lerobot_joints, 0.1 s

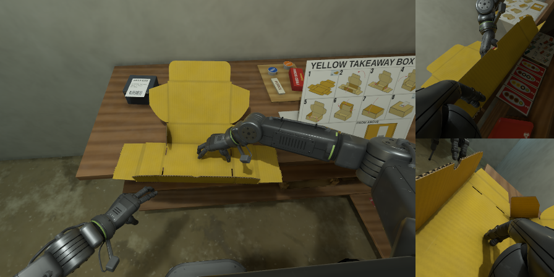R joints 56 39 -82 95 79 -41 -27, 474 -55 833, 2 4 -100, 26 97 4, 81, tips 13 -12 102, 20 89 104, 5 90 106, -8 34 56, -18 33 50. L joints -33 55 -19 130 7 -14 25, 322 166 831, 34 -26 -90, -72 55 -43, 81, tips 13 11 103, 20 -89 104, 5 -90 105, -8 -33 56, -17 -32 51. Torso joints 758. Base. Head -5 53. Camera 121 -5 1419, 60 -5 -80, -8 -100 0
{"right_j1.pos": 55.8, "right_j2.pos": 39.3, "right_j3.pos": -82.5, "right_j4.pos": 95.2, "right_j5.pos": 78.7, "right_j6.pos": -41.3, "right_j7.pos": -27.0, "right_grip.pos": 100, "right_thumb_x.pos": 13.3, "right_thumb_y.pos": -12.0, "right_thumb_z.pos": 102.0, "right_index_x.pos": 20.4, "right_index_y.pos": 89.4, "right_index_z.pos": 104.1, "right_middle_x.pos": 5.4, "right_middle_y.pos": 89.8, "right_middle_z.pos": 105.7, "right_ring_x.pos": -8.2, "right_ring_y.pos": 33.6, "right_ring_z.pos": 55.6, "right_little_x.pos": -18.0, "right_little_y.pos": 32.5, "right_little_z.pos": 50.5, "left_j1.pos": -32.8, "left_j2.pos": 54.6, "left_j3.pos": -19.0, "left_j4.pos": 129.9, "left_j5.pos": 6.8, "left_j6.pos": -14.4, "left_j7.pos": 24.9, "left_grip.pos": 100, "left_thumb_x.pos": 12.8, "left_thumb_y.pos": 10.7, "left_thumb_z.pos": 103.2, "left_index_x.pos": 20.1, "left_index_y.pos": -89.0, "left_index_z.pos": 104.4, "left_middle_x.pos": 5.2, "left_middle_y.pos": -89.8, "left_middle_z.pos": 105.5, "left_ring_x.pos": -7.8, "left_ring_y.pos": -33.5, "left_ring_z.pos": 55.7, "left_little_x.pos": -17.4, "left_little_y.pos": -32.5, "left_little_z.pos": 50.5, "t1.pos": 757.5, "forward.pos": 0.0, "left.pos": 0.0, "turn_left.pos": 0.0, "pan.pos": -4.6, "tilt.pos": 53.3}

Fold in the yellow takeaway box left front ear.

{"right_j1.pos": 55.0, "right_j2.pos": 38.7, "right_j3.pos": -82.9, "right_j4.pos": 93.6, "right_j5.pos": 79.6, "right_j6.pos": -41.0, "right_j7.pos": -28.9, "right_grip.pos": 92, "right_thumb_x.pos": 10.4, "right_thumb_y.pos": -2.5, "right_thumb_z.pos": 103.7, "right_index_x.pos": 20.5, "right_index_y.pos": 89.4, "right_index_z.pos": 104.1, "right_middle_x.pos": 7.3, "right_middle_y.pos": 76.6, "right_middle_z.pos": 108.1, "right_ring_x.pos": -8.2, "right_ring_y.pos": 33.6, "right_ring_z.pos": 55.5, "right_little_x.pos": -17.0, "right_little_y.pos": 32.8, "right_little_z.pos": 50.5, "left_j1.pos": -27.1, "left_j2.pos": 57.4, "left_j3.pos": -21.0, "left_j4.pos": 123.5, "left_j5.pos": 9.8, "left_j6.pos": -10.7, "left_j7.pos": 26.4, "left_grip.pos": 100, "left_thumb_x.pos": 12.8, "left_thumb_y.pos": 10.8, "left_thumb_z.pos": 103.8, "left_index_x.pos": 20.0, "left_index_y.pos": -88.9, "left_index_z.pos": 104.4, "left_middle_x.pos": 5.0, "left_middle_y.pos": -89.8, "left_middle_z.pos": 105.5, "left_ring_x.pos": -7.8, "left_ring_y.pos": -33.5, "left_ring_z.pos": 55.6, "left_little_x.pos": -17.2, "left_little_y.pos": -32.5, "left_little_z.pos": 50.4, "t1.pos": 756.6, "forward.pos": -0.1, "left.pos": 0.0, "turn_left.pos": 0.0, "pan.pos": -4.7, "tilt.pos": 53.3}
